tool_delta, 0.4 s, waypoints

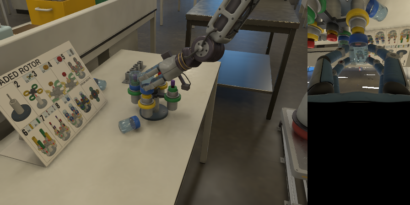R -22 409 823, -72 58 38, -47 0 -88, 41, tips 18 -28 146, 18 28 146, -18 27 146, -18 -27 146. Base. Camera 601, 0 52 85, 100 0 0

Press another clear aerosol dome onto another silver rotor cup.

R502498505500502500485t500516495i500476492m500476492r500524492
